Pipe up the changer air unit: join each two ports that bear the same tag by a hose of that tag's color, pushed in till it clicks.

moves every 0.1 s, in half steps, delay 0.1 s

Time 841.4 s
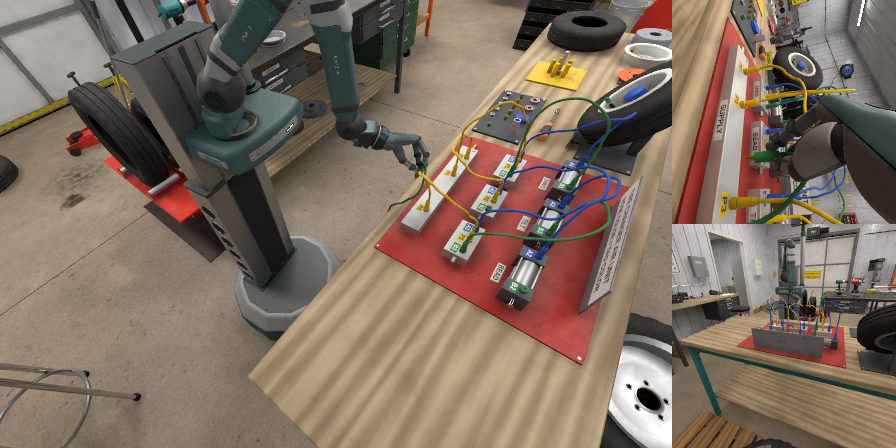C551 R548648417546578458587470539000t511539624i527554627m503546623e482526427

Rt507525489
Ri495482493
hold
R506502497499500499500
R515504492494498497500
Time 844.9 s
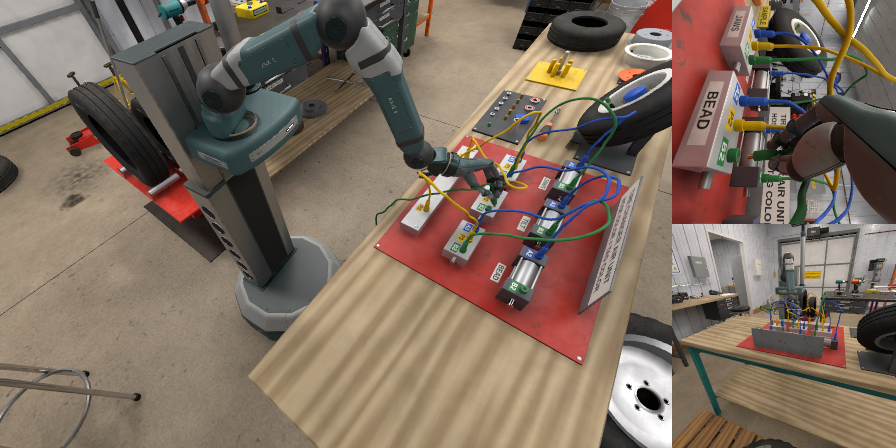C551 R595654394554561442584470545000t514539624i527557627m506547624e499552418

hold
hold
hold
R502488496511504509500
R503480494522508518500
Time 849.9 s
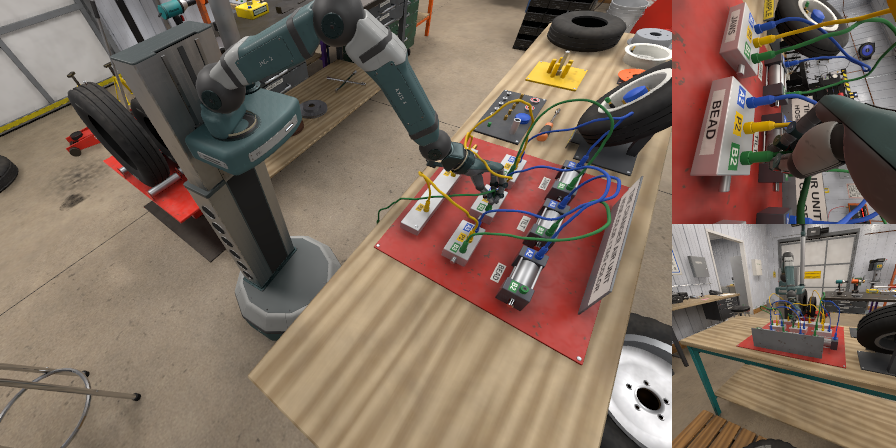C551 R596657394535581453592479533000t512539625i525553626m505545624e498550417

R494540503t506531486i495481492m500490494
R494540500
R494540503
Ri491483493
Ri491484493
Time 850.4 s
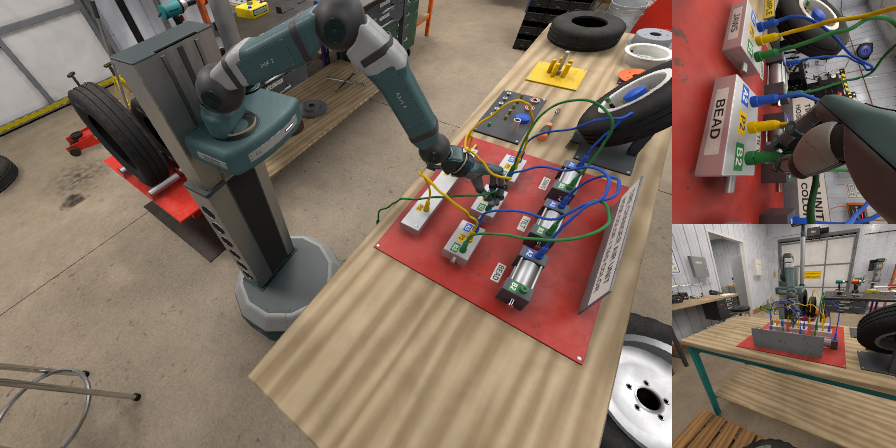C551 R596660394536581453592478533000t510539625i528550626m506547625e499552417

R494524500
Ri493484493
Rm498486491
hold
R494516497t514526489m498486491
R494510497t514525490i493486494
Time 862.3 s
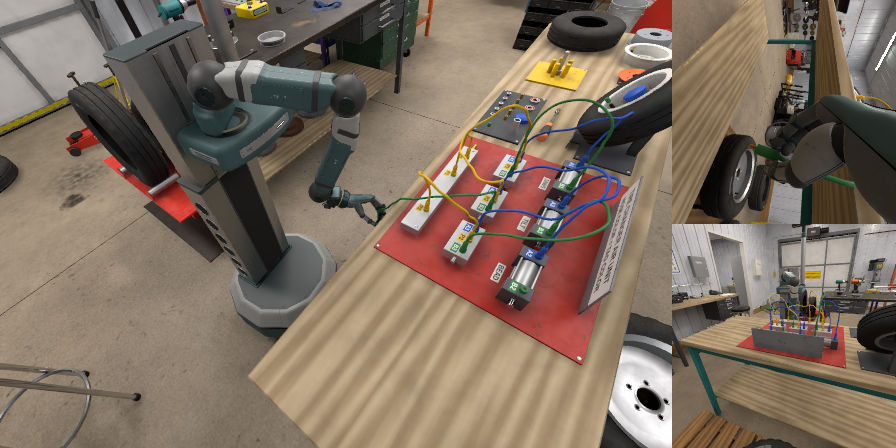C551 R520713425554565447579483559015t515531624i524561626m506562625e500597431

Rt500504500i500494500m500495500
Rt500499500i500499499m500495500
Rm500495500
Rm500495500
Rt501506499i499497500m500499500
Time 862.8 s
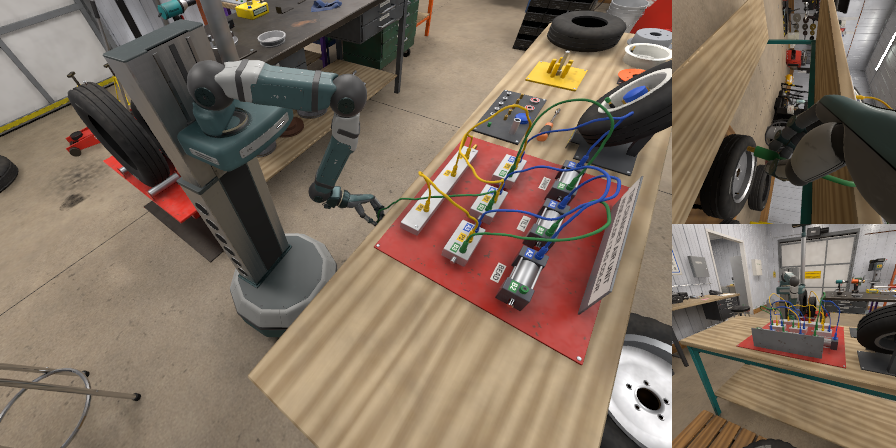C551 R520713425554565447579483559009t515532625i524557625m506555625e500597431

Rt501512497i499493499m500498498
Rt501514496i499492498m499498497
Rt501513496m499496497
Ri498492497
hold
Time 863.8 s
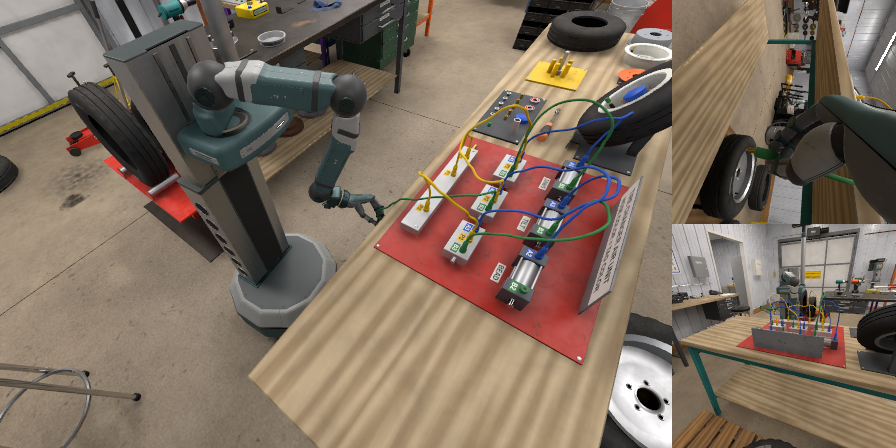C551 R520713425554565447579483559005t514535624i524556626m506553624e500597431

R499496499501500501500t503517494i498490496m500494497
R500474500501500504500t503519493i498489496m499493496
R501446499501500510500t503520493m499492496
R503416500501500518500i497489496
R503396500502500523500i497488496
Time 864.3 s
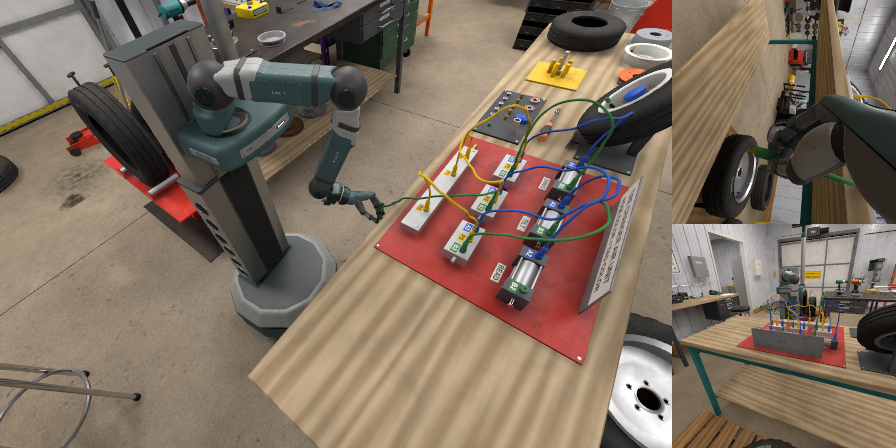C551 R520708425551568447580485558004t514535624i525556626m506553624e500589431

R500386500502500526500t504521492i497488495m500491496
R500384500502500526500
R500384500502500526500
R501386499502500526500
R504386496502500523500
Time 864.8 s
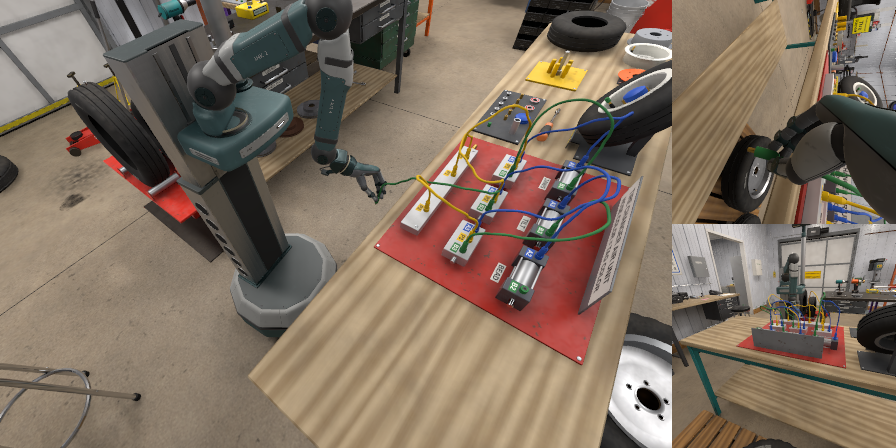C551 R520679425535578448581502559004t514535624i524556626m507553625e490547432

R507386493501500518500
R513388488498500513500
R521390481495500507500
R527394476494500500500
R532398470492498494500
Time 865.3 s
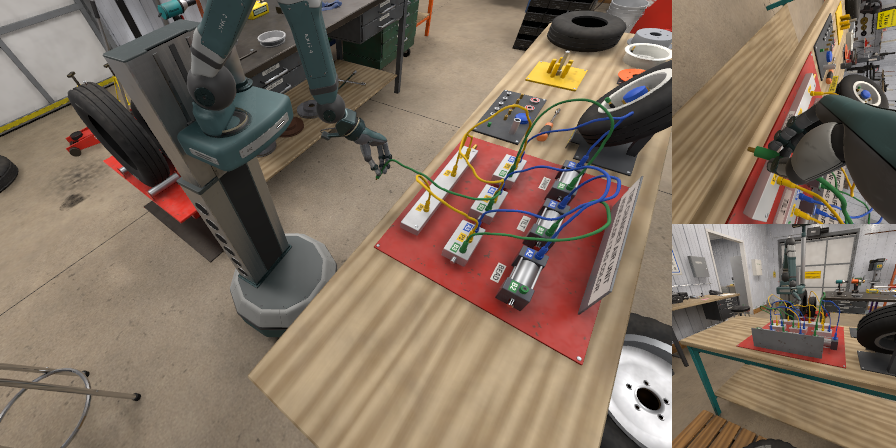C551 R522650423524582448580514559004t514536624i524556626m507553625e463516434

R537402463489498488500
R541404459488498484500
R543410455488500481500
R545414448487502482500
R548420440485502484500
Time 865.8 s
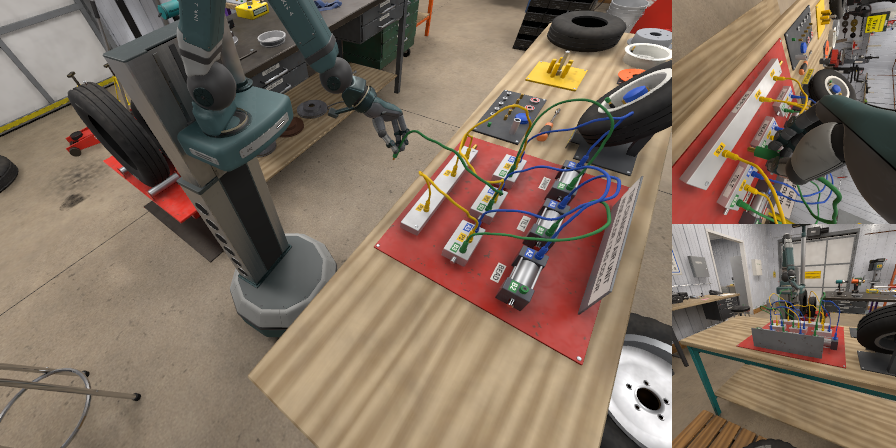C551 R532624414533574441580511559004t514536624i524556626m507553625e444507434

R553428433487504485500
R556438427488506487500
R557446420489508488500
R558454415489508491500
R558460412489510491500
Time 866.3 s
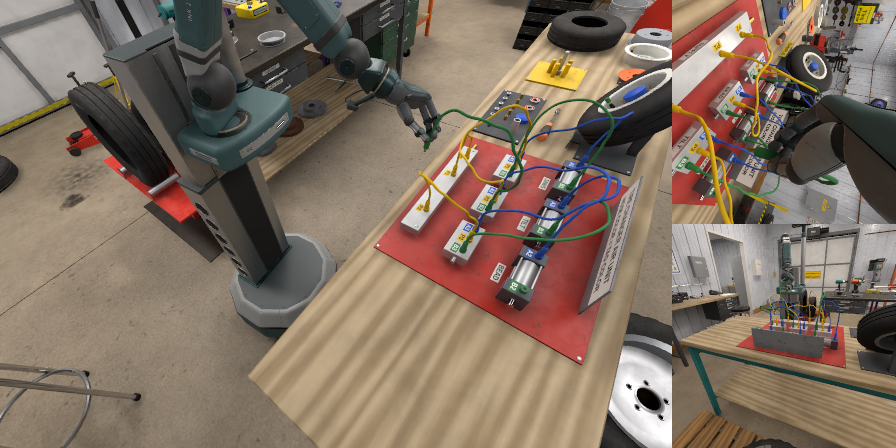C551 R547605396539562432584507554004t514536624i524556626m507553625e442506431

R555468409490510492500
R552474415492510494500
R532486443
R512496478497502497500
hold
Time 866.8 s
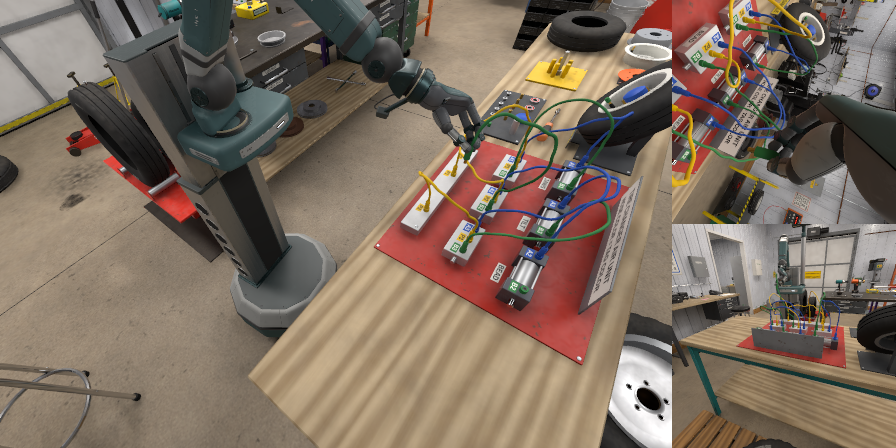C551 R560597375536555425588506547004t514536624i524556626m507553625e450510425

hold
hold
hold
hold
R519498461496504498500
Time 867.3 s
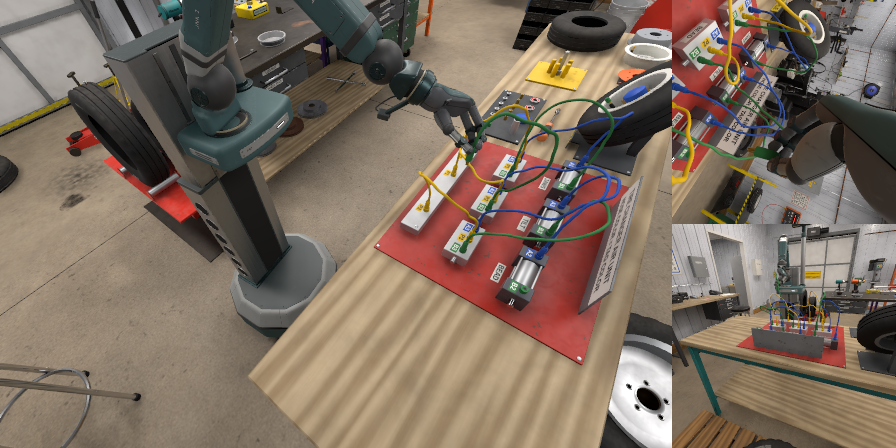C551 R560597375537554425588505547003t514536624i524556626m507553625e451511424

R539500421494508497500
R544510406493510498500
R535516411494508500500
R528522418494508500500
R525530418494508500500
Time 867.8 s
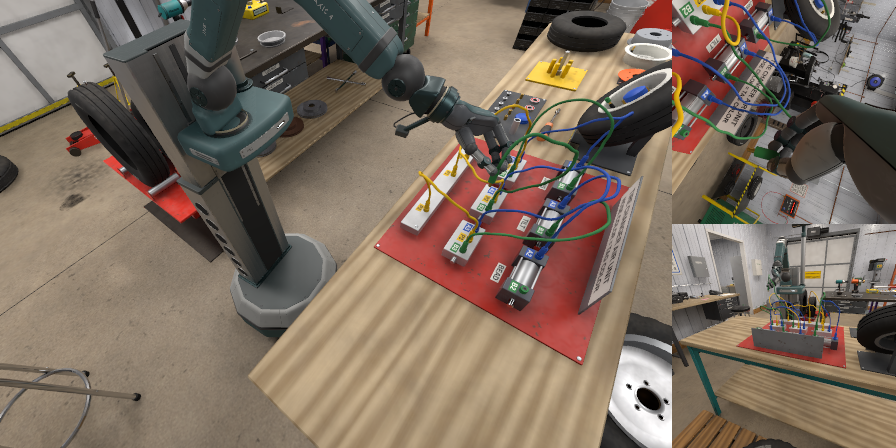C551 R568598358533551421591506542003t514536624i524556626m507553625e459517417

R521538416496508501500
R521540419497508500500
R519544423497508500500
R520548427497508500500
R520556439501506499500
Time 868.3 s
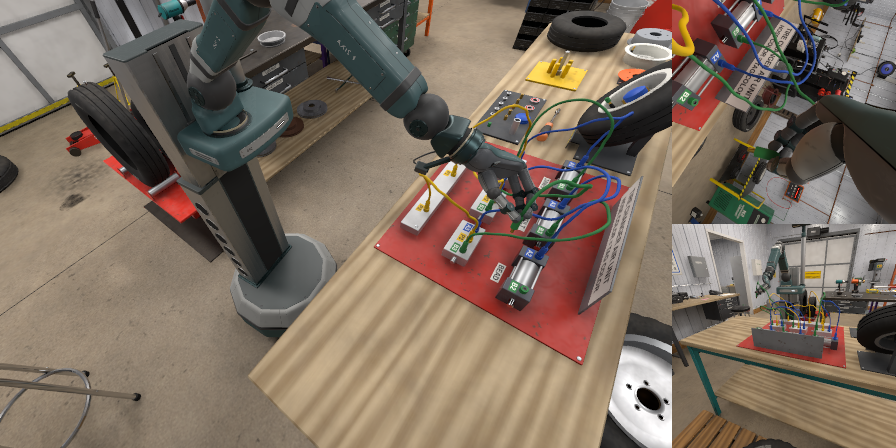C551 R573608336526549417594508534003t514536624i524556626m507553625e469529406

R518560454503506497500
R517564468504506496500
R516568480506506495500
R516570485507506493500
R516570488509506495500
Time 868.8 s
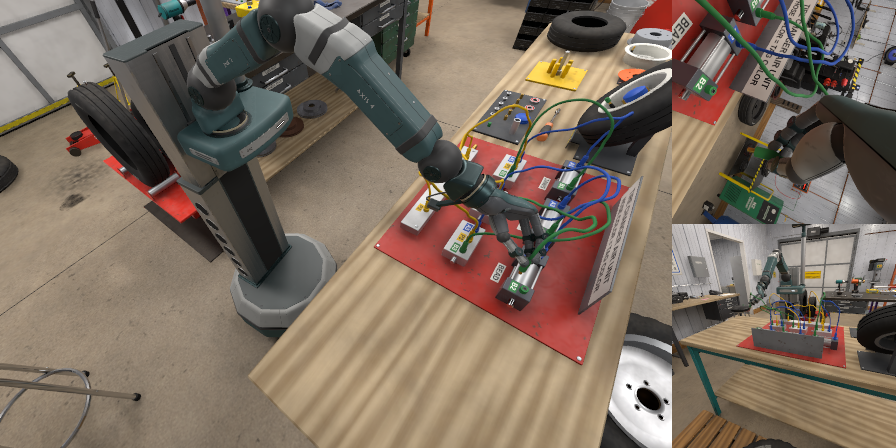C551 R578624324523551417596505529003t514536624i524556626m507553625e477545398

R519568491509504495500
R521566497507504493500
R525556504507502493500
R528544513506500495500
R532530520507500496500
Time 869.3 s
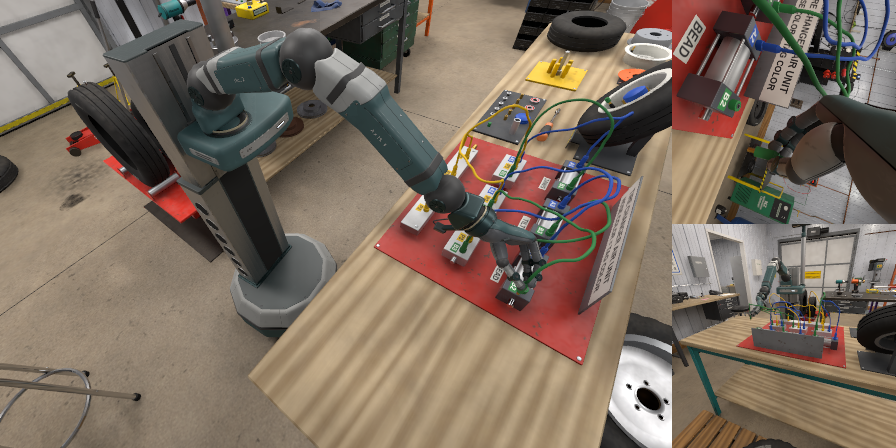C551 R583642323522556420597498525003t514536624i524556626m507553625e483560394

R532524523506498497500
R529518523504498496500
R526516522503498497500
R522510518503498497500
R514508512
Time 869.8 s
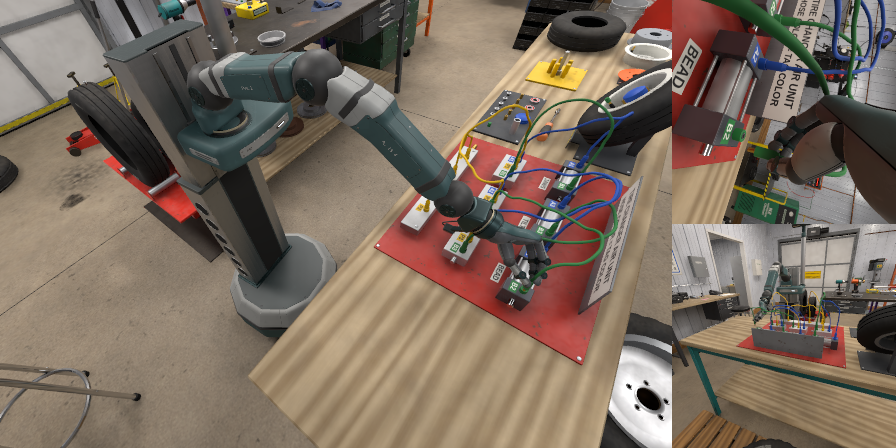C551 R591648328525559423596494526003t514536624i524556626m507552625e487568396

R507504505
hold
hold
hold
R499502501503500503500
R499504501504500504500
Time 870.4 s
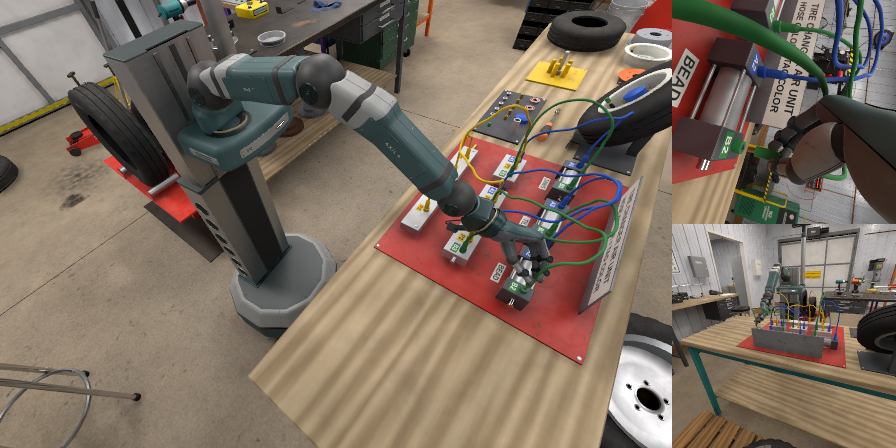C551 R593649329525560424596493527003t515536624i525556626m507552625e488570396

R500504500
R499506499
R499510499
R499512499
hold
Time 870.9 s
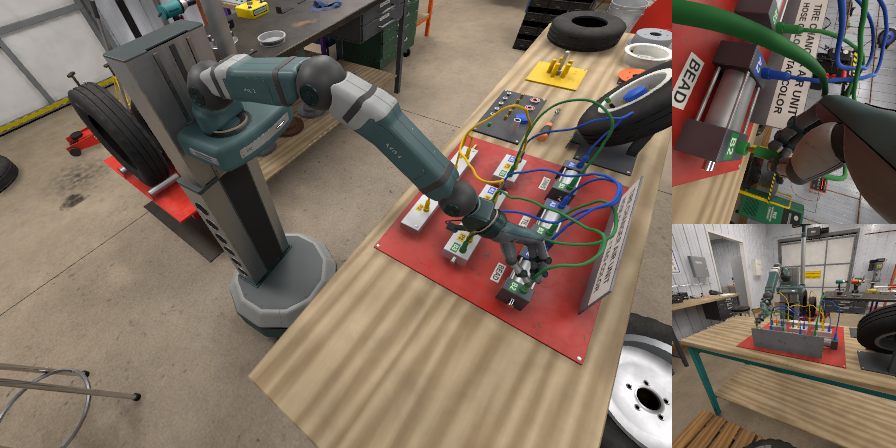C551 R593651330524561425596494526003t515536624i525556626m507552625e488571396

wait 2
R500500500
hold
Rt503525491i496486495m498491495
R500504500t504527489i496484494m498489494
R500510500
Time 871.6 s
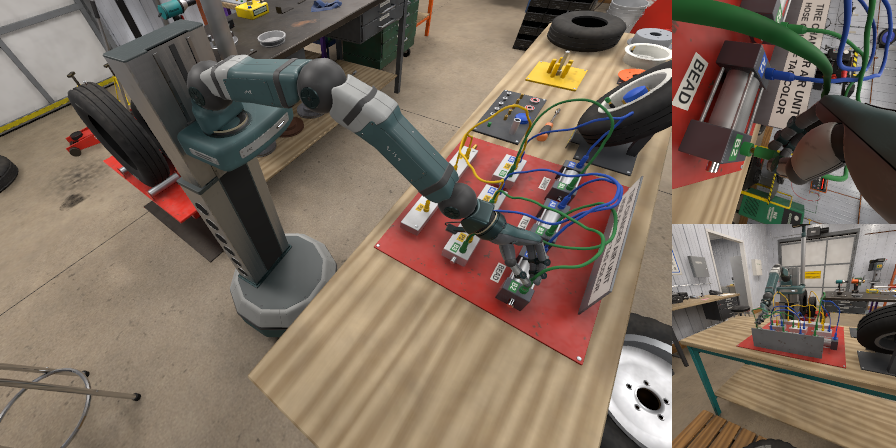C551 R593652330524561425596494526003t515536624i524556626m507552625e488572396

R500518500t504527488i496483493m499488494
R500524500i496483493
R499530501
R499536501
R497538500503500503500
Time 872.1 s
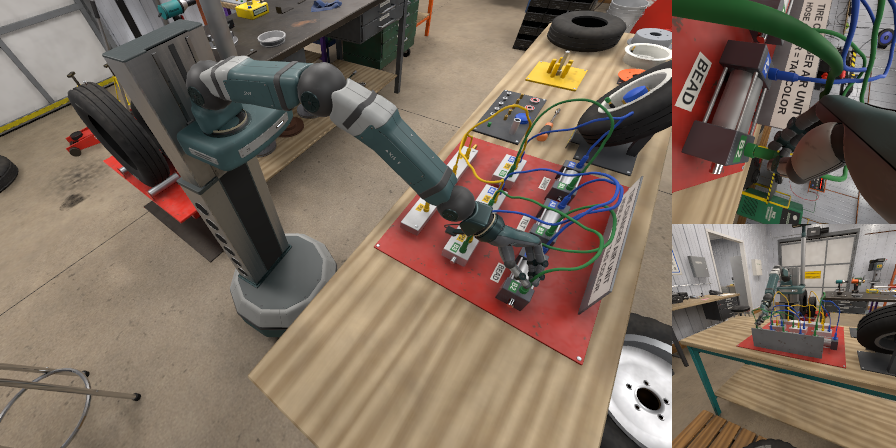C551 R593654329525561424596493526002t514536624i525555626m508551624e488575396

R497540500
R496540501
hold
hold
hold
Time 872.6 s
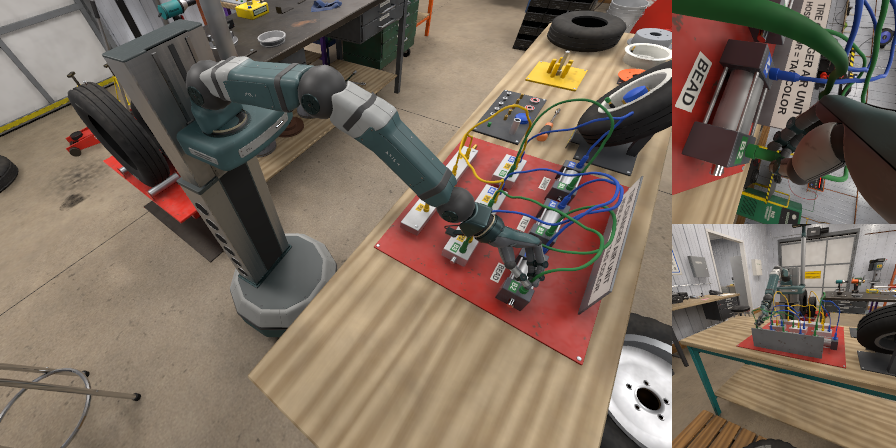C551 R593654329525560424596493526001t511536624i525554626m508550624e488576396

hold
R496538501
hold
hold
hold
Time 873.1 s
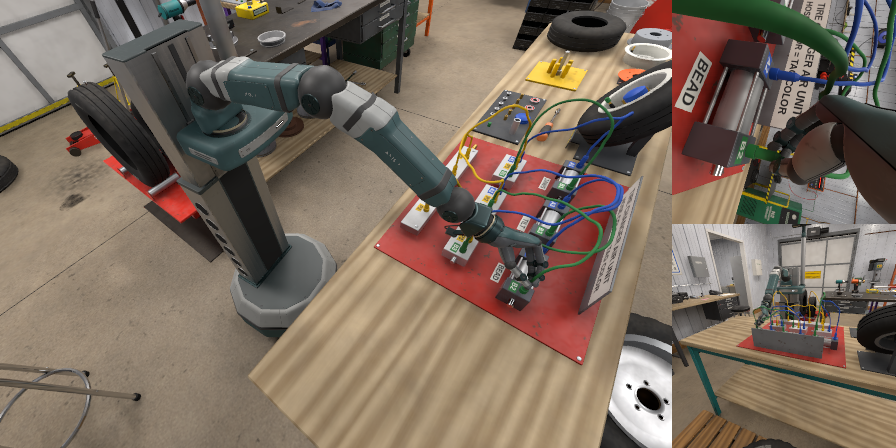C551 R593654329525560424596493526001t511536624i525554626m508550624e488576396

R496520501
R496504501t507527489i496486494m497491495
R496498501t506526490i496486495m497491496
R496492501t506525491i496487495m498492496
Rt506524491
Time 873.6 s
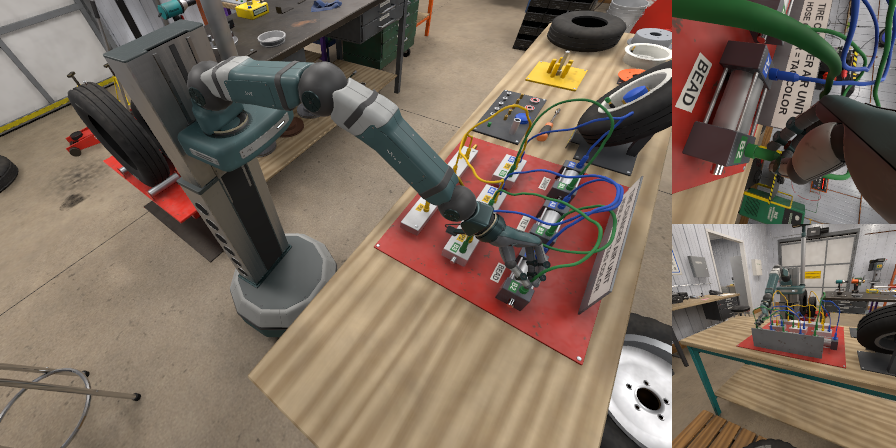C551 R593654329524562425596494526001t512536624i526555626m505549624e488574396

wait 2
Rt505521492i496488495m500494496
Rt504510496i498496497m500503499
Rt503497499i499506499m501513501
Rt503492500i500510499m500515501
Rt503490501i499509500m500514501
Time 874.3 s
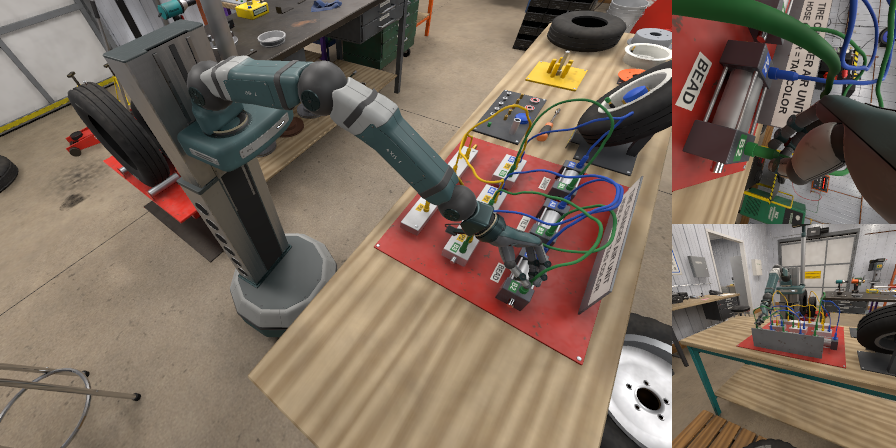C551 R593653329524562425596494526007t513535624i525559626m506557625e488573396

Ri498506500m500507501
Rt500497500i498502500m500502500
Ri499500500m500499500
Rt500501500
Rt500501500
R497496506t500498500i500502500m500502500
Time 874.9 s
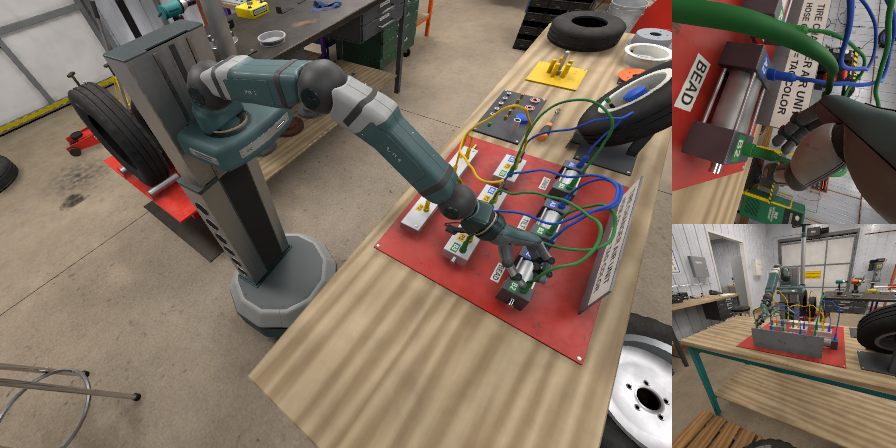C551 R593653330524562425596494526023t515528624i523566626m506566625e488573396

R495486515
R482476522
R464470520
R443472503500504500500
R425480477501508501500
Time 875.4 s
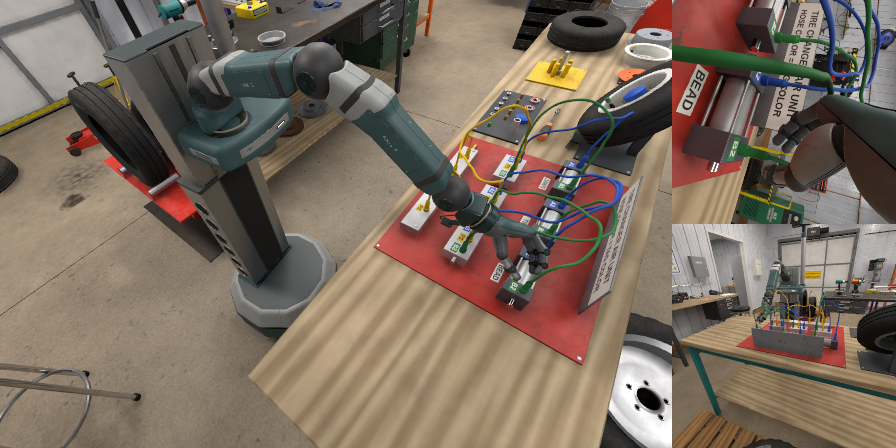C551 R589649333524562425596494526027t515526624i523568626m506568625e486563398

R413484461500512503500
R407484460500512503500
R404480466498510504500
R402476476497510503500
R402474484497508503500
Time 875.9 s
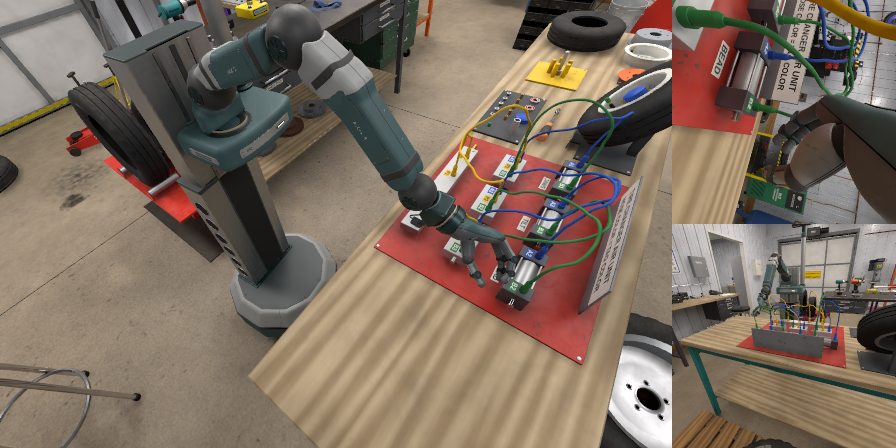C551 R566644326517562423598496518027t515526624i523568626m506568625e477548395

R400476491496508504500
R401476501496506504500t500489500i500512500m500512500
R400478512497506503500t500484500i500517500m500517500
R401478522496506501500
R404480531496504501500
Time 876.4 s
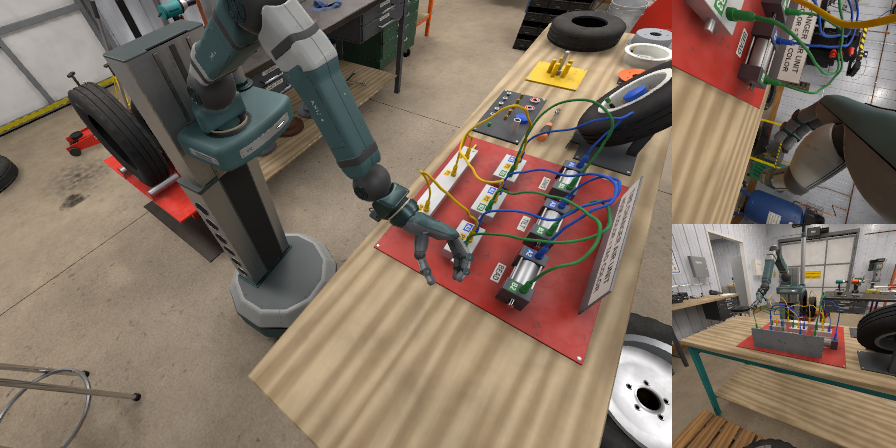C551 R541637326511559420599498512044t515518624i524577626m506577626e466533396

R409482534496504501500
R419486533496504501500
R434488528496502501500t500499500
R450490519
R468494510499502501500
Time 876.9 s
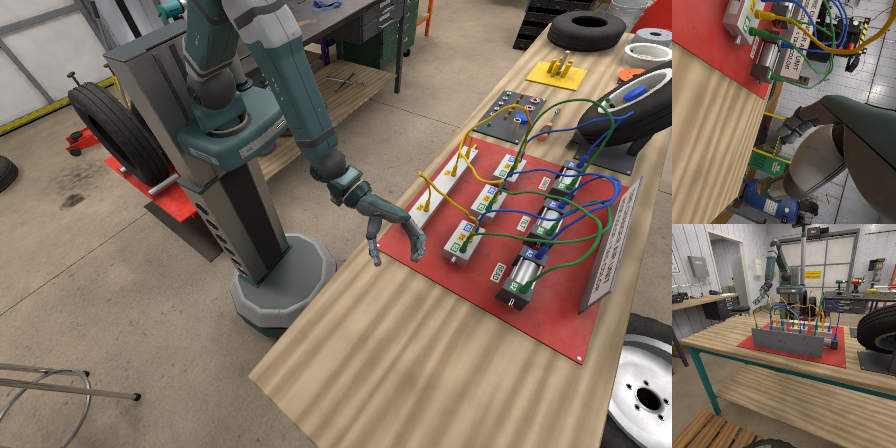C551 R519632335508556417600499509060t515510624i524584626m506585625e456522401

hold
hold
hold
hold
hold
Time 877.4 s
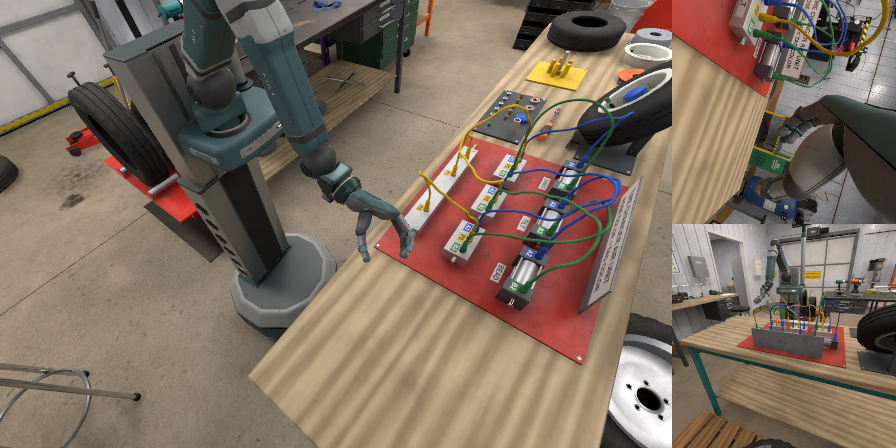C551 R515632336507555417600499508060t515509624i524584626m506585625e454520402

hold
hold
hold
hold
hold
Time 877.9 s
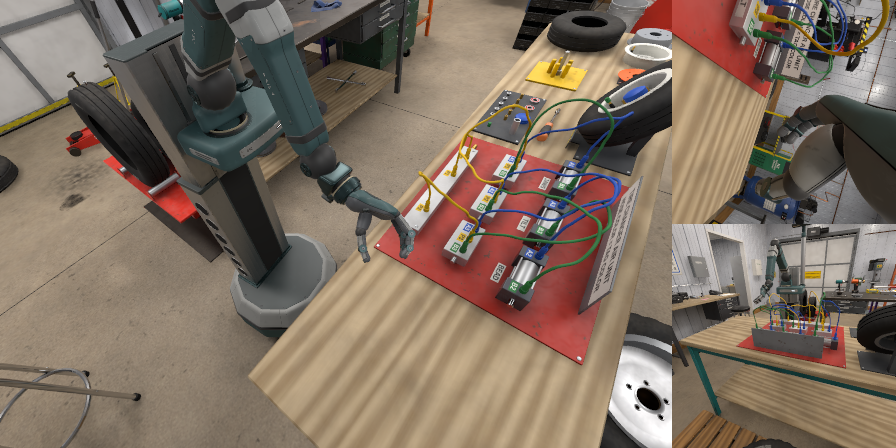C551 R515632336507555417600500508060t515509624i524584626m506585625e454520402

hold
hold
hold
hold
hold
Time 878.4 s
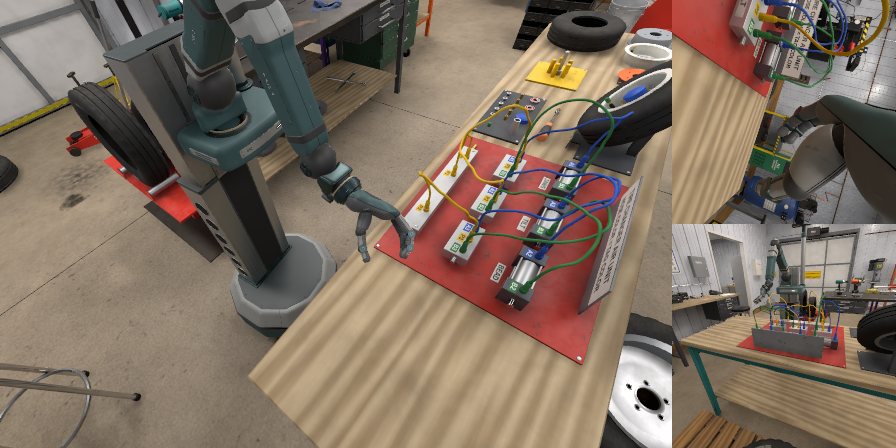C551 R515632336507555417600500508060t515509624i524584626m506585625e454520402

done
